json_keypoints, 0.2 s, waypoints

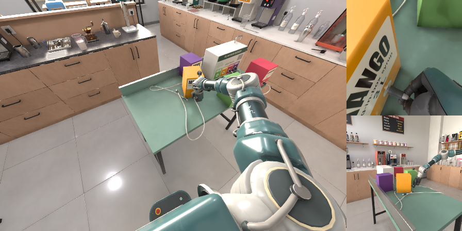R 679 -443 44, 54 32 -78, -23 -83 -51, 0, tips 9 53 119, 17 52 123, 6 45 63, -10 43 56, -22 42 51. Base. Camera 122 -35 685, 56 -24 -80, -40 -92 0
{"arm": {"points": [614.3, -481.6, 137.6, 681.3, -434.3, 49.4, 676.7, -450.9, 39.3], "thumb": [8.8, 52.7, 118.6], "index": [17.5, 51.7, 123.0], "middle": [6.0, 45.0, 62.7], "ring": [-10.0, 42.8, 55.9], "little": [-21.8, 41.7, 51.3]}, "base": [0.0, 0.0, 0.000]}

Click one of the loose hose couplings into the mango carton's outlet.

{"arm": {"points": [613.0, -481.1, 137.0, 679.5, -433.5, 48.5, 674.9, -450.1, 38.4], "thumb": [19.1, 74.8, 105.3], "index": [23.0, 23.3, 104.9], "middle": [6.1, 44.8, 63.0], "ring": [-10.4, 42.3, 56.1], "little": [-21.1, 40.8, 51.9]}, "base": [0.4, -0.1, 0.001]}
